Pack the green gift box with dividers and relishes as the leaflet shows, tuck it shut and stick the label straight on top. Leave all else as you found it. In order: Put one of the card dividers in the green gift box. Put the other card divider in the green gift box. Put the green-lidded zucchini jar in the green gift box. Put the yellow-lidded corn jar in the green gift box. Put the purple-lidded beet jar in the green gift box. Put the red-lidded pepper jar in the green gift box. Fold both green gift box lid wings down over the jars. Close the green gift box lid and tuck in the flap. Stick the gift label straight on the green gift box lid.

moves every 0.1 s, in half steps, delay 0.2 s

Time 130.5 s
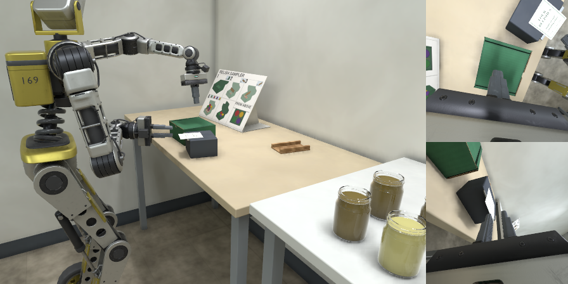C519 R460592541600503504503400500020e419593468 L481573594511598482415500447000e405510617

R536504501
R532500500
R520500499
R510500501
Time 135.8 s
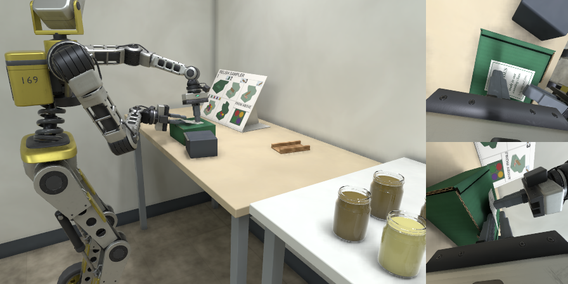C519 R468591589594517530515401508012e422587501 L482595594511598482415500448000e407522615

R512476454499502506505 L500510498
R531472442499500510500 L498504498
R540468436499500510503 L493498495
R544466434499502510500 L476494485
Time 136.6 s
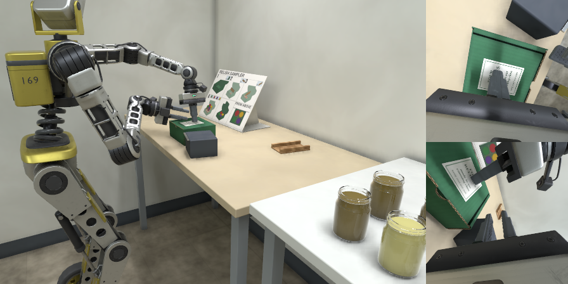C519 R474580568592527530526404509020e429589484 L478594592511598482415500448000e405520619

hold
L494508499
L489498495e496488502
L472494485
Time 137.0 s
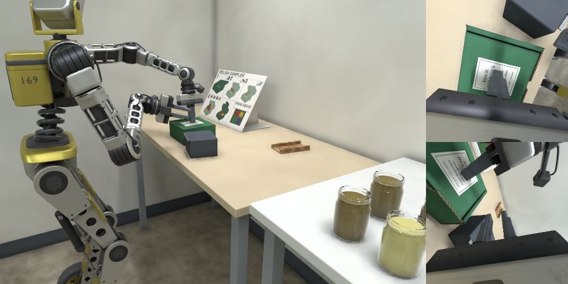C519 R475579567592527529526404508020e429589483 L476595591512598482415501448000e404520620

L461494477
L470510484
L487524494
L498520498
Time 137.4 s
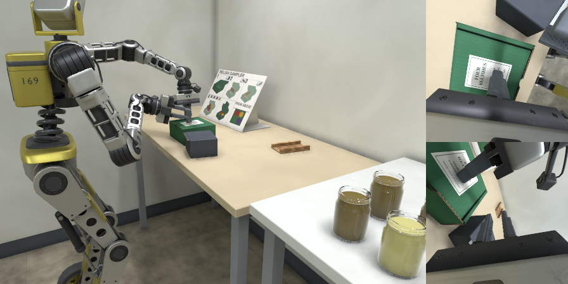C519 R475579567592527529526404509020e429590483 L471594588511598482415500448000e401517622

L498520498500500502500
hold
hold
hold
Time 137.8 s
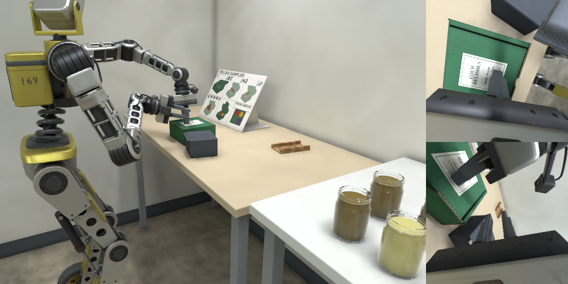C519 R475579567592527529526404508020e429589483 L470595587512598483415501447000e401517623

hold
hold
R504502501
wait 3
L498482500
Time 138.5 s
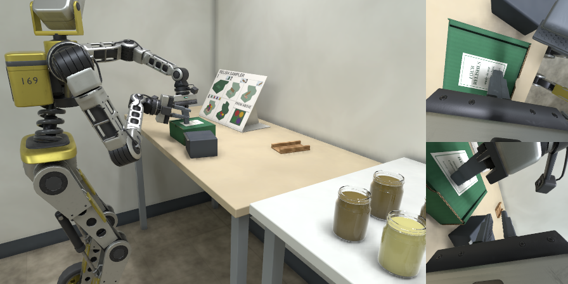C519 R475579567592527529526404508020e429590483 L470595587512598483415501447000e401517623

L500446504498500502510e494466503
R500500500 L510414517
L510410531500500500510
L513410541
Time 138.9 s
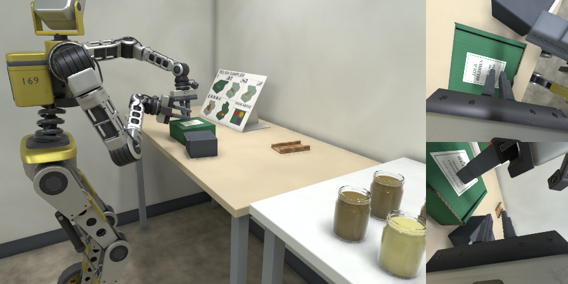C519 R476579567592527529526404508020e429589483 L470588588511598482415500447010e400514623

L515416540
L509448523
L503482508
hold
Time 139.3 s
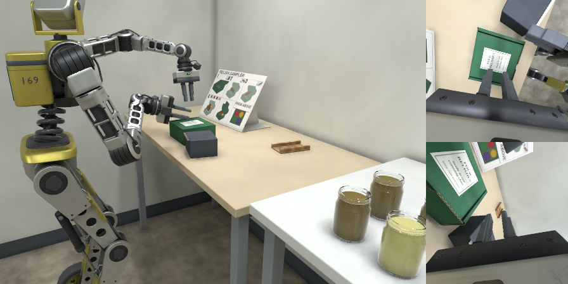C519 R475579567592527529526404508020e429589483 L473569596511598482415500447020e397507624

hold
hold
hold
L502502500
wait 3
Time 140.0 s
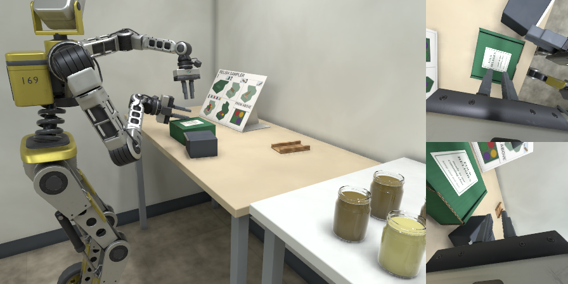C519 R475579567592527529526404509020e429589483 L473569596511598482415500447020e397506624

hold
hold
hold
hold
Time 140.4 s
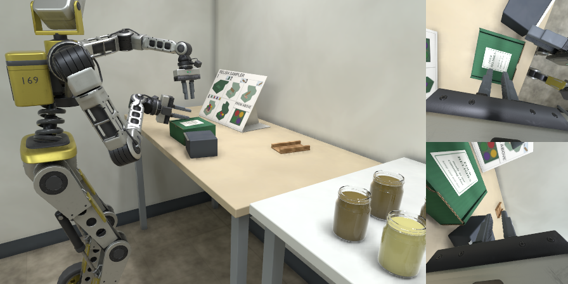C519 R475579567592527529526404509020e429589483 L473569596511598482415500447020e398506624

hold
hold
hold
hold
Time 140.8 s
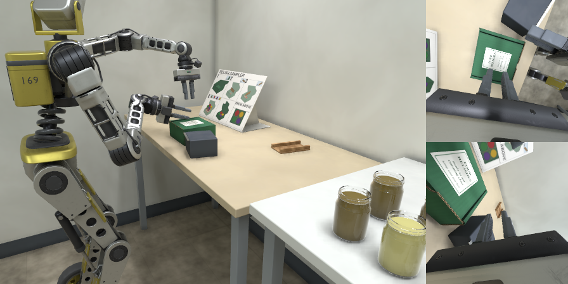C519 R475579567592527529526404508020e429589483 L473569596511598482415500447020e398506624

done
